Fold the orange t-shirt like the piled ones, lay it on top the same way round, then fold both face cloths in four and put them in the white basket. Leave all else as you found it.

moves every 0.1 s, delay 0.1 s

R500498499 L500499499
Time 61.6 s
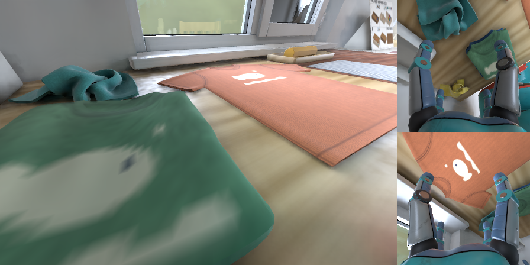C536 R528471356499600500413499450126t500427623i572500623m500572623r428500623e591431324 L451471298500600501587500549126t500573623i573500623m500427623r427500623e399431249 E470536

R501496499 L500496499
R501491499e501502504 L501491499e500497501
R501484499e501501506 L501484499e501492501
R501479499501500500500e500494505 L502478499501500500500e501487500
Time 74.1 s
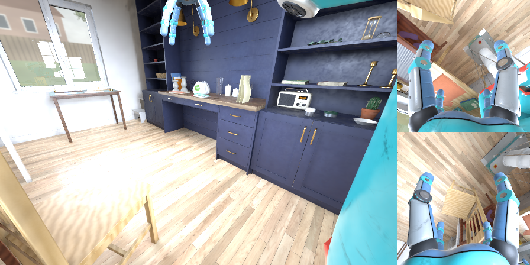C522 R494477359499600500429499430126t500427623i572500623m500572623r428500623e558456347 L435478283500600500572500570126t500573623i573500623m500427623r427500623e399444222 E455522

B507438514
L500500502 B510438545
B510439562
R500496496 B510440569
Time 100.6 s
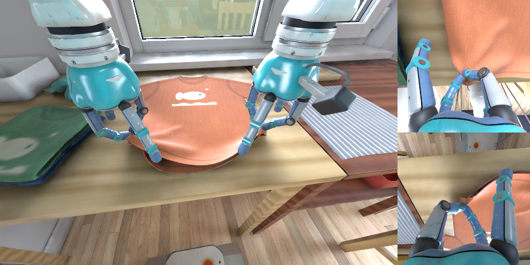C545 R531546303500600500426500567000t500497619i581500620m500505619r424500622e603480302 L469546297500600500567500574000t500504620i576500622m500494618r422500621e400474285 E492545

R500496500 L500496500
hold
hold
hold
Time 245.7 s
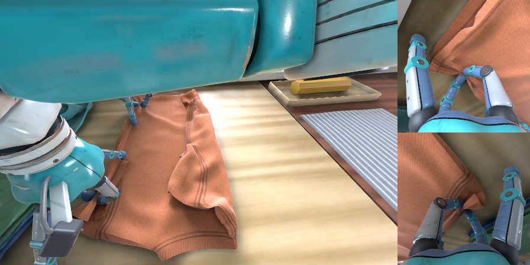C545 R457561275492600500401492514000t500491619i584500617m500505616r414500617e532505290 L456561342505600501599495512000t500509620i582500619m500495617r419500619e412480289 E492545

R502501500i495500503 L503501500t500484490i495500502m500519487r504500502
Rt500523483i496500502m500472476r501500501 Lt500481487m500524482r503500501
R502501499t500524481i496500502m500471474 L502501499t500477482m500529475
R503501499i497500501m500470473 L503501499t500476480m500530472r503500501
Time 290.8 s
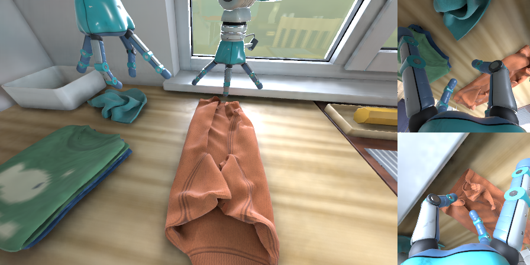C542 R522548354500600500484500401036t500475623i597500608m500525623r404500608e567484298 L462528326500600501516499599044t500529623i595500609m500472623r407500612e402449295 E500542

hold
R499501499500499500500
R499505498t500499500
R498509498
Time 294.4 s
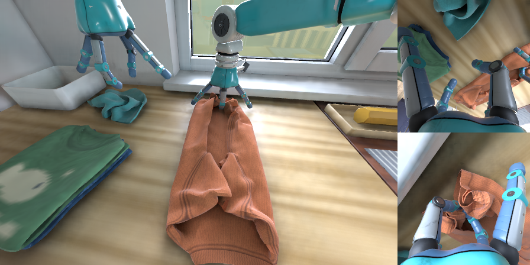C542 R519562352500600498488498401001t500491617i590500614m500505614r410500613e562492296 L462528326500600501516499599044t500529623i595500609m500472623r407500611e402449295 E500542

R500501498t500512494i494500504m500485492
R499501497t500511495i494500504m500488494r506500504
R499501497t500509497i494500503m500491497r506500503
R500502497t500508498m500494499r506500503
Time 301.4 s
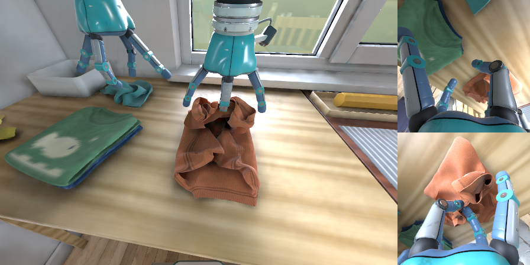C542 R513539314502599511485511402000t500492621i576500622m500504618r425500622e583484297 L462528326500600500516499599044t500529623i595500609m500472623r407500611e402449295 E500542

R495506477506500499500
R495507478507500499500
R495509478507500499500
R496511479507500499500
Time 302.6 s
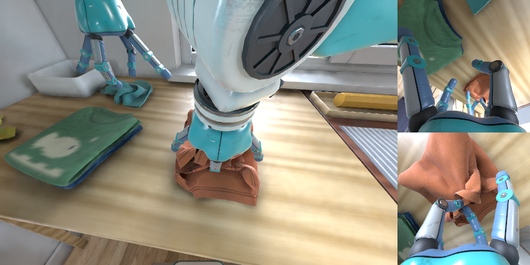C542 R508551294505594534485534407000t500491621i576500622m500504618r425500622e574493296 L462528326500600501516499599044t500529623i595500609m500472623r407500611e402449295 E500542

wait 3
R500501498
R500503497
R499505497
R499505497
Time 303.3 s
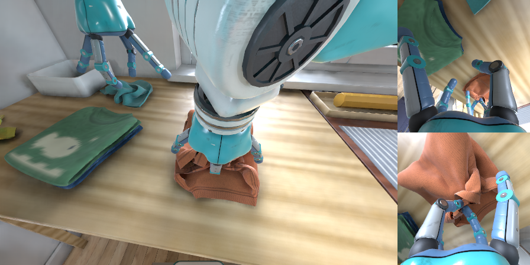C542 R508552294505594534485534407000t500491621i576500622m500504618r425500622e574493296 L462528326500600501516499599044t500529623i595500609m500472623r407500611e402449295 E500542

R500504497
R500503498
hold
hold
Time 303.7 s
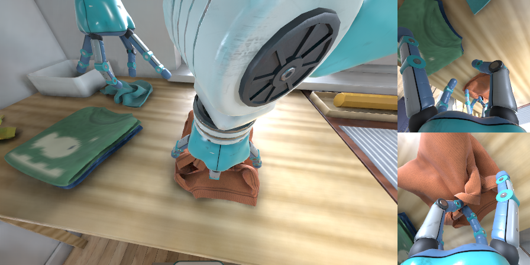C542 R508554293505594534485534407000t500491621i576500622m500504618r425500622e574495295 L462528326500600501516499599044t500529623i595500609m500472623r407500611e402449295 E500542

hold
hold
hold
R500499499
hold
R500499498
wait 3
R500499497i500500499m500471473
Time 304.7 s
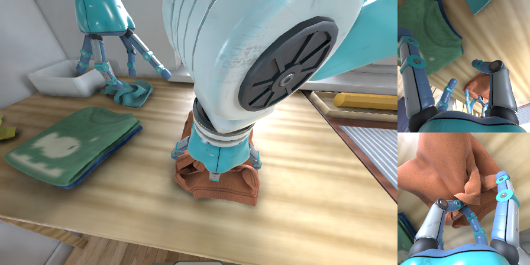C542 R508554293505594534485534407000t500491621i576500622m500504618r425500622e574495295 L462528326500600501516499599044t500529623i595500609m500472623r407500611e402449295 E500542

R500499495t500519486i506500497m500479483r495500497
R499498494498500500500t500501497i514500492m500500498r488500494
R499498493496500500500t500493502i515500491m500512505r485500491
R499499492495500501500t500485502i514500490m500521505r487500491
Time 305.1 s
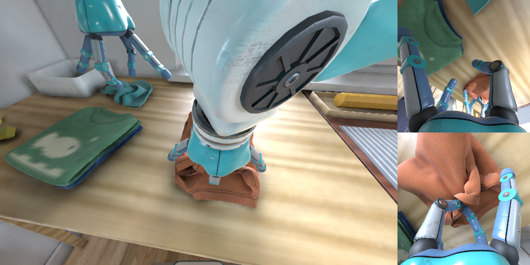C542 R507554291505595532485532406001t500490621i584500618m500505618r416500618e573495295 L462528326500600501516499599044t500529623i595500609m500472623r407500611e402449295 E500542

R499500491494500501500t500483503i510500492m500522506
R498500490493500501500t500491501m500512502r495500496
R498500489493500501500t500498500m500503500
R498501489493500501500m500499500
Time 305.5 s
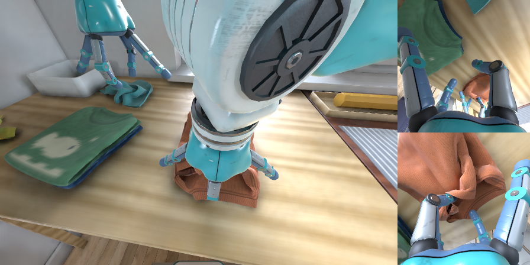C542 R507555287503597523485523404036t500475623i595500609m500525623r410500614e574497294 L462528326500600501516499599044t500529623i595500609m500472623r407500611e402449295 E500542

R499501489493500501500m500499500r497500497
R499499489493500501500t500501500r497500497
R499498491494500501500r497500497
R499494493495500501500
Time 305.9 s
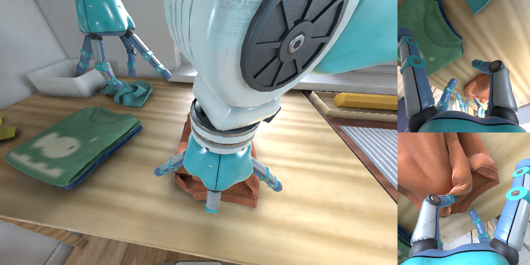C542 R506555282502599512485512402034t500476623i596500608m500524623r408500612e575498294 L462528326500600501516499599044t500529623i595500609m500472623r407500611e402449295 E500542

R500489495495500500500t500499500m500501500
R502481497495500500500
R504476498496500501500
R503483499
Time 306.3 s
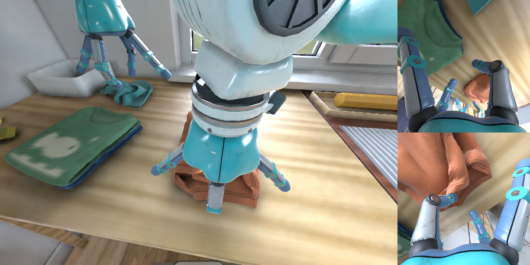C542 R506550280501600505485505401035t500475623i596500608m500525623r408500612e576497294 L462528326500600501516499599044t500529623i595500609m500472623r407500611e402449295 E500542

R501493499499500500500
hold
R500499500
hold
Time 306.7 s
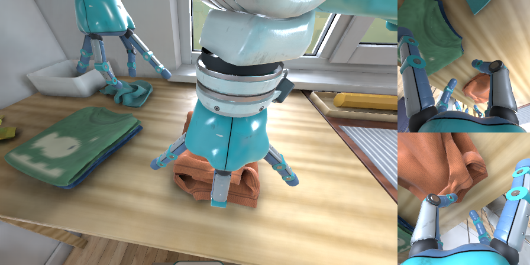C542 R507547280500600503485503401036t500475623i596500608m500525623r408500612e577495295 L462528326500600501516499599044t500529623i595500609m500472623r407500611e402449295 E500542

hold
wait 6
R504494501500502500500
R510489502499504500500t500499500m500501500
R516484504499506500500
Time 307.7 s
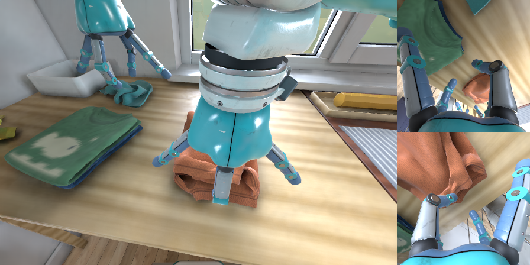C542 R508545281500600503483503402036t500475623i596500608m500525623r408500612e578495295 L462528326500600501516499599044t500529623i595500609m500472623r407500611e402449295 E500542

R521481505499508500500t500498500m500502500
R526481507498510500500
R531483509498511500500
R533487509499511500500
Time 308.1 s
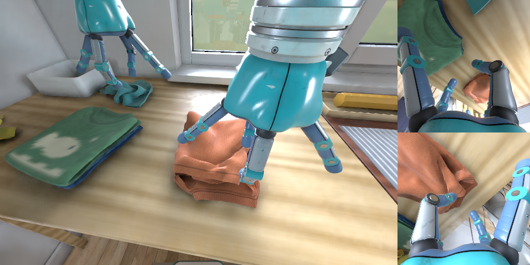C542 R518538283500600501470501405040t500473623i596500608m500527623r408500612e587491294 L462528326500600501516499599044t500529623i595500609m500472623r407500611e402449295 E500542

R534491510500511500500t500499500m500501500
R535493510500511500500
R536494511500511500500t500499500m500501500
R537495512500511499500
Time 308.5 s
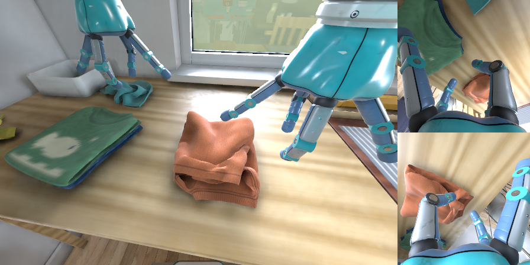C542 R533535288500600500454500411041t500472623i596500608m500527623r408500612e603487289 L462528326500600500516499599044t500529623i595500609m500472623r407500611e402449295 E500542

R537496511500511499500t500499500m500501500
R534496511500510500500
R530497509500508500500
R524498508500506500500
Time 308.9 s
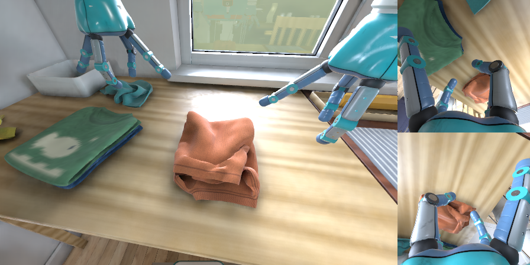C542 R549533293500600500441500419043t500471623i596500608m500528623r408500612e618483281 L462528326500600501516499599044t500529623i595500609m500472623r407500611e402449295 E500542

R517499506500504500500
R509499503500502500500
hold
hold
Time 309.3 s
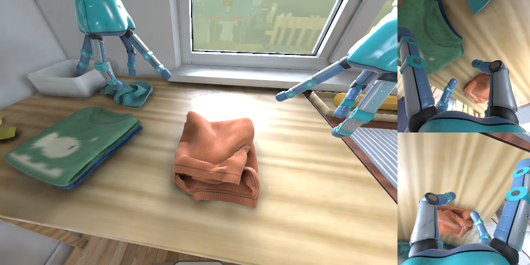C542 R555533295500600500437500422043t500471623i596500608m500528623r408500612e625480275 L462528326500600501516499599044t500529623i595500609m500472623r407500611e402449295 E500542

hold
L506499500
L513499501499500500500t500499500m500501500
L521499502
L526501502499500501500i501500499m500502500
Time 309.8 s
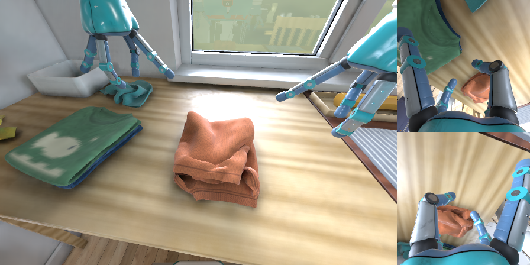C542 R555533295500600500437500422043t500471623i596500608m500528623r408500612e625480275 L465528327500600500516500599044t500529623i595500609m500472623r407500611e404449296 E500542

L531502502498500501500t500499500m500501500
L534503503498500500500m500501500
L536506503498500500500t500499500
L535507502498500500500m500501500
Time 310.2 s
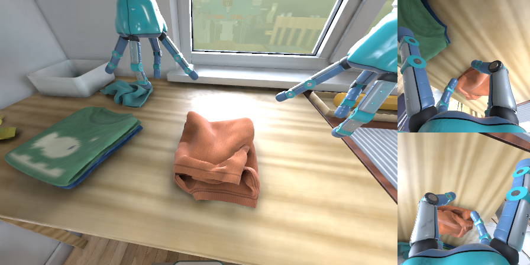C542 R555533295500600500437500422043t500471623i596500608m500528623r408500612e625480275 L478529328499600497516503599041t500527623i595500610m500473623r407500611e416452300 E500542

L534507500498500500500t500495499i500500499m500507498r498500498
L533508500498500500500t500499500i501500499m500501500r497500497
L532510500498500501500t500496499i501500499m500506499r497500498
L532512499498500501500t500499500i503500497m500500501r496500497
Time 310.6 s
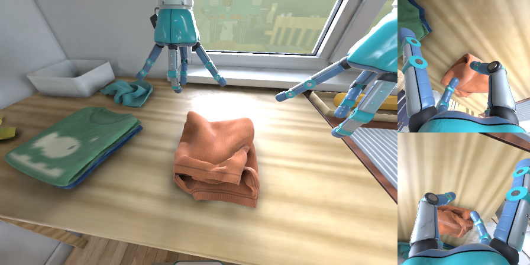C542 R555533295500600500437500422043t500471623i596500608m500528623r408500612e625480275 L492533329499600493516507599035t500524623i593500611m500477622r408500612e431458302 E500542

L531516498497500500500t500500501m500499500
L529518498497500500500t500501501m500498501
L526518499498500500500
L522517498
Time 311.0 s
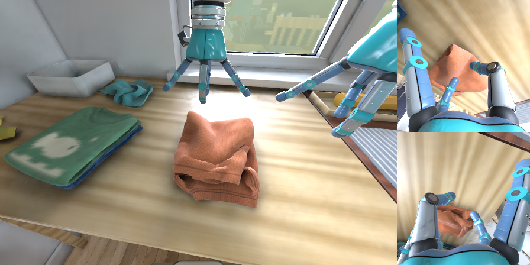C542 R555533295500600500437500422043t500471623i596500608m500528623r408500612e625480275 L506540328498599488515512598034t500524623i593500611m500477623r405500610e447466300 E500542

L516513498499500500500
L511509499
L506505499
hold
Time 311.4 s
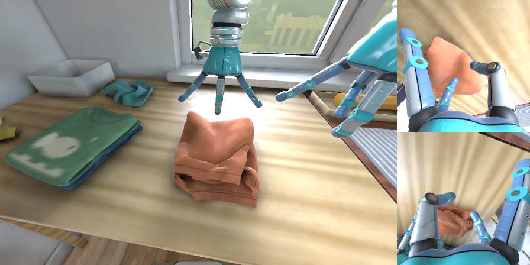C542 R555533295500600500437500422043t500471623i596500608m500528623r408500612e625480275 L513547328498599486515514598035t500524624i593500611m500476623r405500610e456473297 E500542

hold
hold
L500501499
L500504499
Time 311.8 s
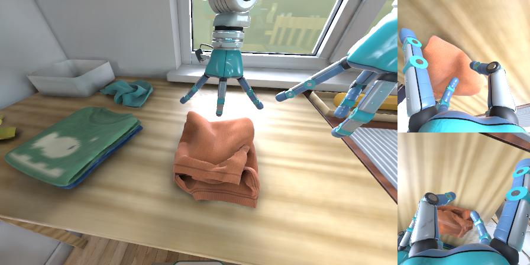C542 R555533295500600500437500422043t500471623i596500608m500528623r408500612e625480275 L514548328498599486515514598035t500524624i593500611m500476623r405500610e457474297 E500542

L500507499
L500509499
L500512499501500500500
L501514499
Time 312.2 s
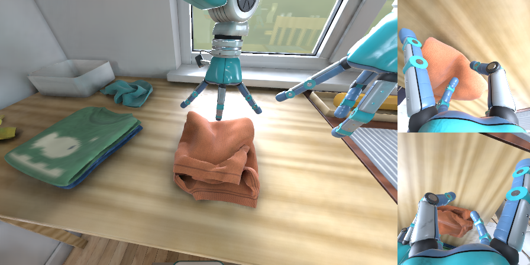C542 R555533295500600500437500422043t500471623i596500608m500528623r408500612e625480275 L514552328498599487515514598035t500524624i593500611m500476623r405500610e458476296 E500542

L501513499
L500511499501500500500
L500509499
L500506499
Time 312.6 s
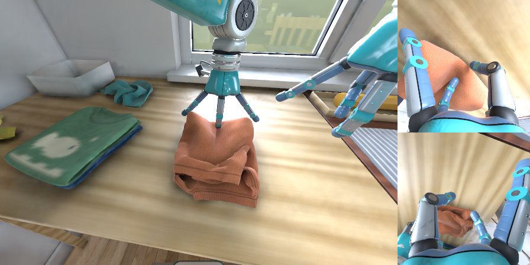C542 R555533295500600500437500422043t500471623i596500608m500528623r408500612e625480275 L514558327498599488515513598035t500524624i593500611m500476623r405500610e459480295 E500542

hold
hold
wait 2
L500499500
L500500500
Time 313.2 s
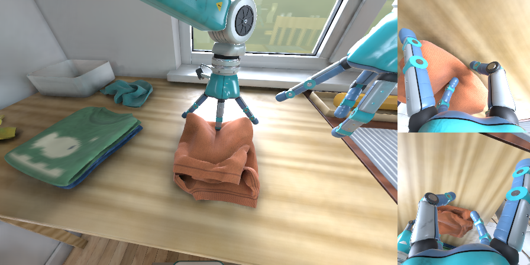C542 R555533295500600500437500422043t500471623i596500608m500528623r408500612e625480275 L514559327498599488515512598035t500524624i593500611m500476623r405500610e460481295 E500542

L500501499
hold
L500501499
L500501499
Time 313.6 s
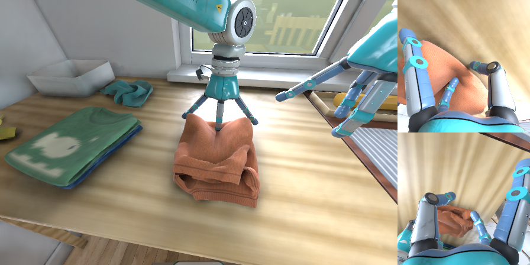C542 R555533295500600500437500422043t500471623i596500608m500528623r408500612e625480275 L514560328498599488515512598035t500524624i593500611m500476623r405500610e460481295 E500542

L500501498
L500501499
L500501499
hold
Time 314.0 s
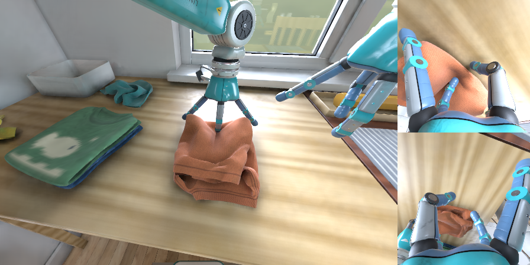C542 R555533295500600500437500422043t500471623i596500608m500528623r408500612e625480275 L514560328498599488515512598034t500523623i593500611m500476623r405500610e460482294 E500542

Lm500500499
Lt500501500
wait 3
Lt500499500i503500497m500502500
L499500498t500495498i502500498m500507497r499500499
L499500497t500487495i499500500m500518492r502500501
Lt500479489i498500502m500529483r504500503
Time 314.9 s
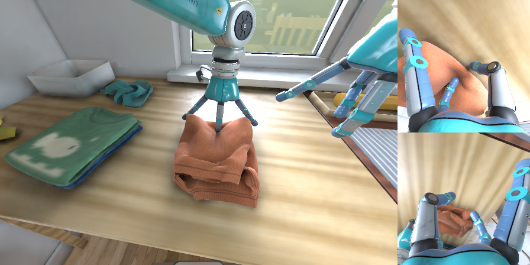C542 R555533295500600500437500422043t500471623i596500608m500528623r408500612e625480275 L514561327498599488515512598031t500522622i593500611m500478622r405500610e460482294 E500542

L500499498t500474482i497500502m500534473r505500504
L500499498t500481487i497500502m500525481r504500503
L500500498t500484489i496500503m500521484r503500502
L499501498t500483488i494500504m500522483
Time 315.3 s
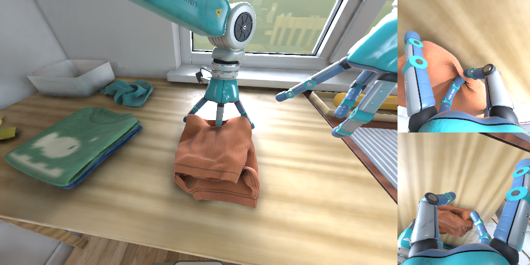C542 R555533295500600500437500422043t500471623i596500608m500528623r408500612e625480275 L514561327498599488515512598000t500508616i589500615m500495614r413500616e459482295 E500542

L500501497t500481486m500524481r501500500
Lt500480487i497500502m500524482
L500500498t500479486i497500502
L499500498t500479487m500523483
